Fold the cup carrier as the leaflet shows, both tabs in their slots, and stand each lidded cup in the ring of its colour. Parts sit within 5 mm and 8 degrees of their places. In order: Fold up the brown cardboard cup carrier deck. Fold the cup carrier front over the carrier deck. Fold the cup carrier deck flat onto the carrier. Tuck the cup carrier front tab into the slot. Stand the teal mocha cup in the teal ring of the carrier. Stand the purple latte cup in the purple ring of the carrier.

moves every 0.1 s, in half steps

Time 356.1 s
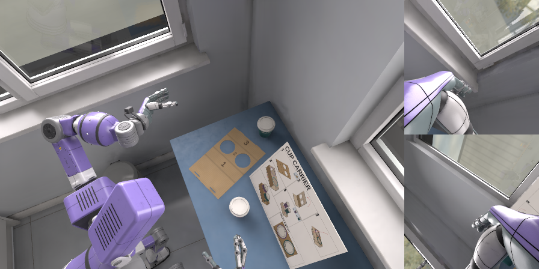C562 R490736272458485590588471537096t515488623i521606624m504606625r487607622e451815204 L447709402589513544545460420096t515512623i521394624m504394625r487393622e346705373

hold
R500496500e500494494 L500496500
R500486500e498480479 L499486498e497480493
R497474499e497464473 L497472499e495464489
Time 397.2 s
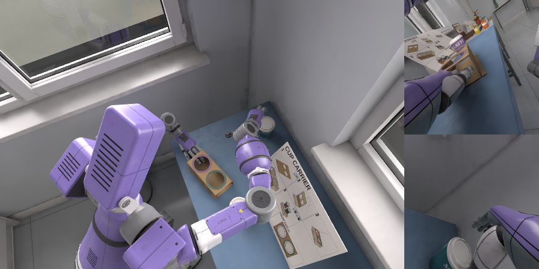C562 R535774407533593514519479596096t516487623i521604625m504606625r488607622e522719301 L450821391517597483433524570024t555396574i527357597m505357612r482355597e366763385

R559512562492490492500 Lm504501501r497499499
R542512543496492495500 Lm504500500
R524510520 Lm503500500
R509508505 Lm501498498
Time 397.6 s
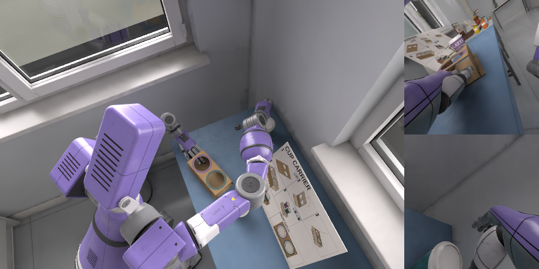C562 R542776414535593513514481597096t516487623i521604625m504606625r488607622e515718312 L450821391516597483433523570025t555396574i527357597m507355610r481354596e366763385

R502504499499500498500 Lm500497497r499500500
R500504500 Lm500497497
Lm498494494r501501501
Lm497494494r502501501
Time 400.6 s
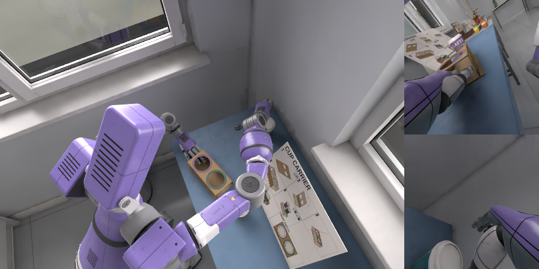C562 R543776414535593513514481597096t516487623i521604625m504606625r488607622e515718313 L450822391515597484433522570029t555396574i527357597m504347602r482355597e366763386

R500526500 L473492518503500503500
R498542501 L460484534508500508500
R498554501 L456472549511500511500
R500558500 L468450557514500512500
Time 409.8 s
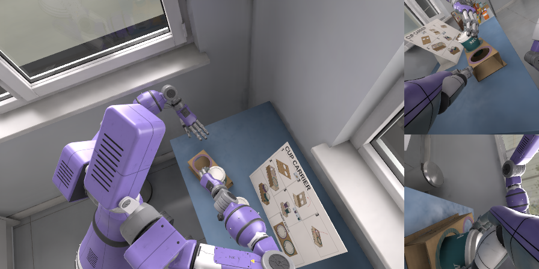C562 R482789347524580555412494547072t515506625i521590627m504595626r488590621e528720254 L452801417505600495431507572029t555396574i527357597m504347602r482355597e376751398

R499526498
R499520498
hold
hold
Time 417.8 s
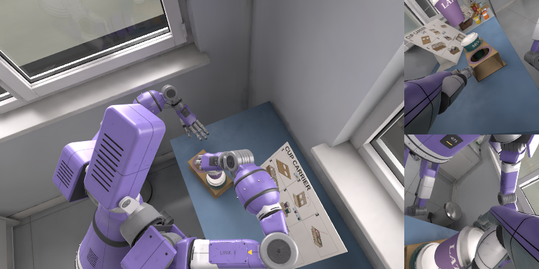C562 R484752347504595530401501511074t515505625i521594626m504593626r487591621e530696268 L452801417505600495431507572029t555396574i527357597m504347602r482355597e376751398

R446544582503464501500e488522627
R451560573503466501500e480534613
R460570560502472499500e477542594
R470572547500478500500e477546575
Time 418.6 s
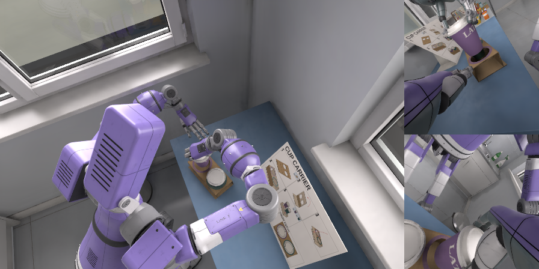C562 R468774369493595529403500476074t515504625i521594626m504593626r487591621e523709300 L452801417505600495431507572029t555396574i527357597m504347602r482355597e376751398

hold
hold
R500508500
R499516503
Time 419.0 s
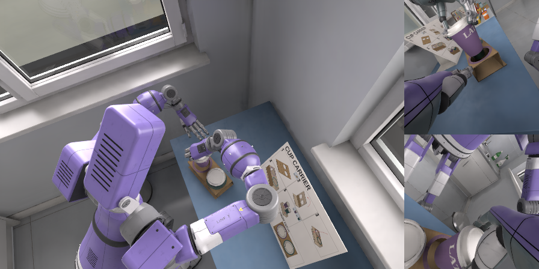C562 R468775370493595529403500476074t515504625i521594626m504593626r488591621e523709300 L452801417505600495431507572029t555396574i527357597m504347602r482355597e376751398

R498528501
R498534501503500501500
R498540501
R500538500e496518506
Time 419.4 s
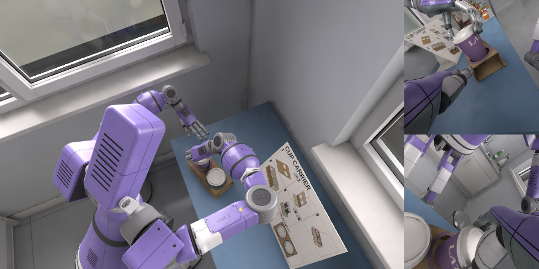C562 R468782370493595530403500476074t515504625i521594626m504593626r488591621e523714301 L452801417505600495431507572029t555396574i527357597m504347602r482355597e376751398

R500540500
R502536499
R499532498
R500528500
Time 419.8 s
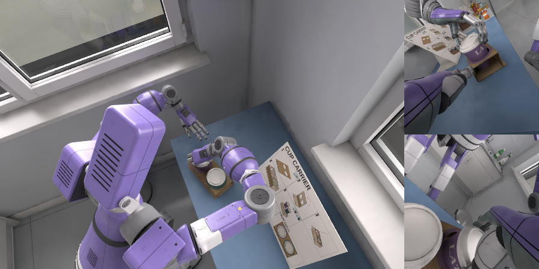C562 R468790370493595530403500476074t515504625i521594626m504593626r488591621e522719302 L451801417505600495431507572029t555396574i527357597m504347602r482355597e376751398

R500522500
R500514500
R500506500
hold
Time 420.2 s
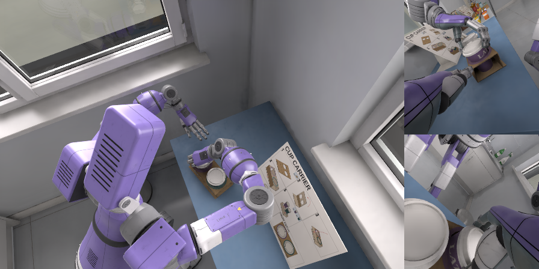C562 R468794370493595531403500476074t515504625i521594626m504593626r488591621e521721302 L452801417505600495431507572029t555396574i527357597m504347602r482355597e376751398

hold
R500498500
Rt500515500m501493500r499498500
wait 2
R500500500t500509500i500496500m500496500r500499500
Rt500502500i500499500m500499500r501500500
Rt500499500i500501500m500501500r501501500
Rt500499500i500502500m500502500r500502500
R500500500t499498500i500502500m500502500r500503500
Ri500501501m500503500r500503500
Rt500492500i500504500m500507500r500509500
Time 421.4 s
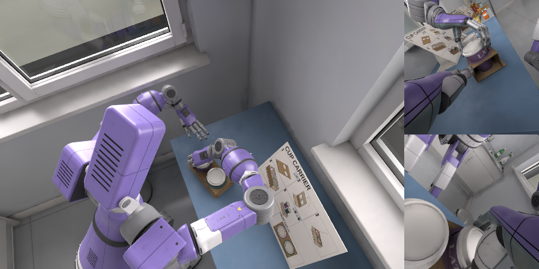C562 R468794370493595531403500476081t515501625i521597626m504596626r487594621e521721302 L452801417505600495431507572029t555396574i527357597m504347602r482355597e376751398

Rt500492500i500508498r500509500
Rt500493499i499508497
Ri499507497
Ri499506498
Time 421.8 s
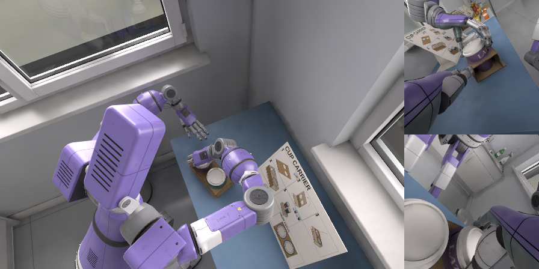C562 R468794370493595530403500476095t515493624i521603625m504602626r487603621e521721302 L452801417505600495431507572029t555396574i527357597m504347602r482355597e376751398

Rt500499500i500506498
Ri500503499
Ri500497501
R500494500i500494502
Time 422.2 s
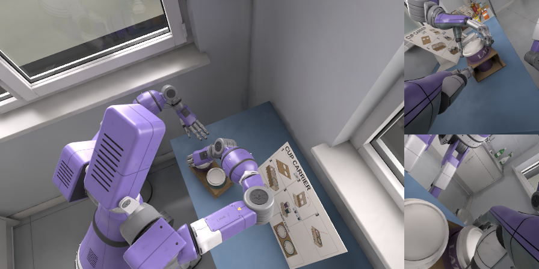C562 R468794370493595530403500476096t515492624i521607624m504602626r487603621e521721302 L452801417505600495431507572029t555396574i527357597m504347602r482355597e376751398

R500474500
R500448500
R501422497e510452493
R509408490e515444483
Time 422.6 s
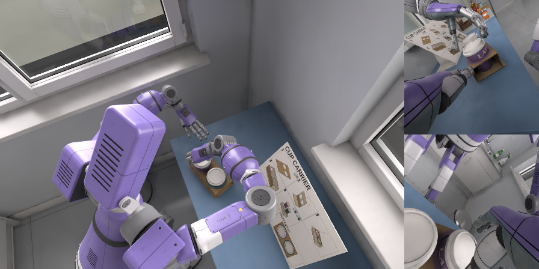C562 R468784370493595531403500476095t515492624i521602625m504602626r487603621e523715301 L452801417505600495431507572029t555396574i527357597m504347602r482355597e376751398

R522408471e519448464
R537418454e523456442
R546426444e522462430
R544436445e517470437
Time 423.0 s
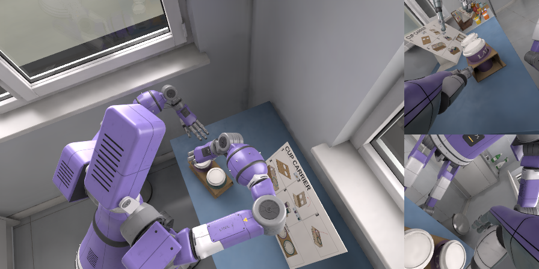C562 R475765361493595531403500476095t515492624i521602625m504602626r487603621e527705289 L452801417505600495431507572029t555396574i527357597m504347602r482355597e376751398

R536450457
R524468470
R512484486
hold
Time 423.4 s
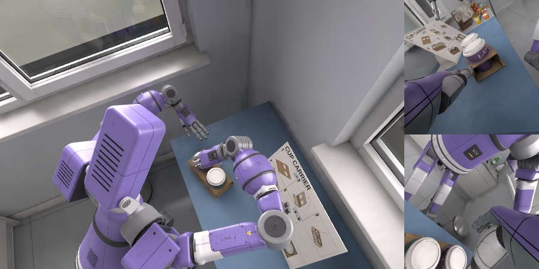C562 R481758354493595531403500476095t515492624i521602625m504602626r487603621e529702280 L452801417505600495431507572029t555396574i527357597m504347602r482355597e376751398

hold
hold
L499484503
L497464503
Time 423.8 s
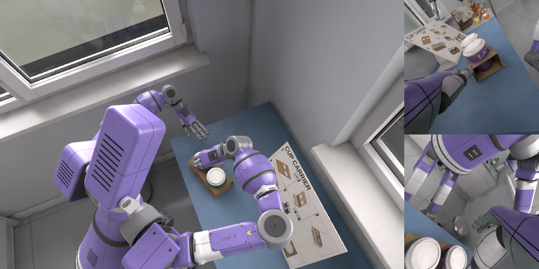C562 R481758354493595530403500476095t515492624i521602625m504602626r487603621e529702280 L451800417505600495431507572029t555396574i527357597m504347602r482355597e376751398

L494442507
L493426509
L493418509
L491418510
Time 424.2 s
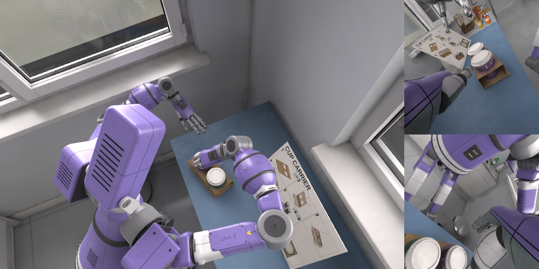C562 R481758354493595530403500476095t515492624i521602625m504602626r487603621e529702280 L450788419505600495431507572029t555396574i527357597m504347602r482355597e374745401

L493418509
L493422509
L494434507
L495456504
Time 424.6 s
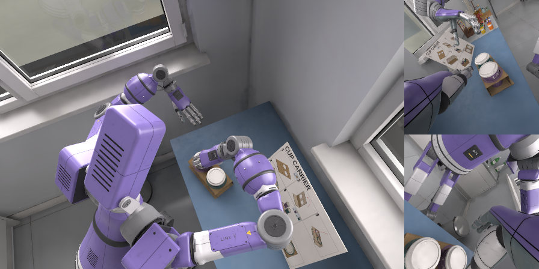C562 R481758354493595530403500476095t515492624i521602625m504602626r487603621e529702280 L449769421505600495431507572029t555396574i527357597m504347602r482355597e373739404

L499478503
L501492502
hold
hold
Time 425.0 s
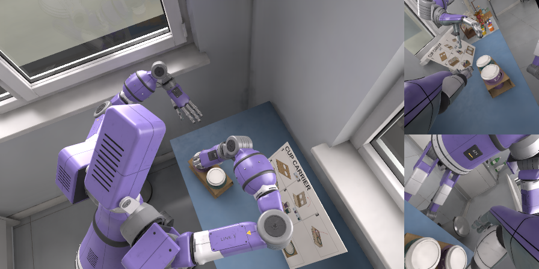C562 R481758354493595530403500476095t515492624i521602625m504602626r487603621e529702280 L448766421505600495431507572029t555396574i527357597m504347602r482355597e374738405

hold
hold
hold
hold
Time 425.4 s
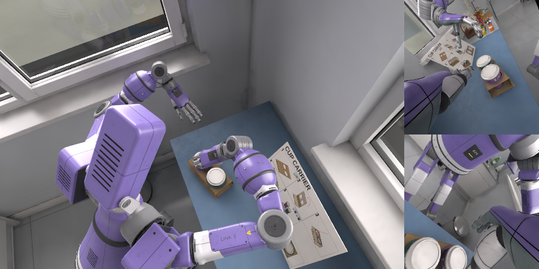C562 R481758354493595530403500476095t515492624i521602625m504602626r487603621e529702280 L448766421505600495431507572029t555396574i527357597m504347602r482355597e374738405

hold
hold
hold
hold
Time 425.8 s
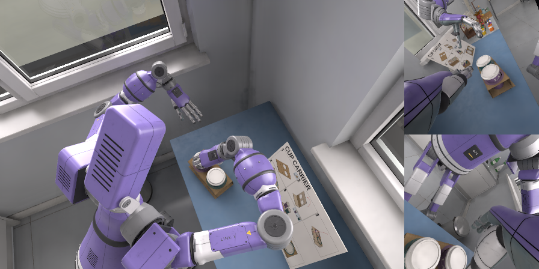C562 R481758354493595530403500476095t515492624i521602625m504602626r487603621e529702280 L448766421505600495431507572029t555396574i527357597m504347602r482355597e374738405

done
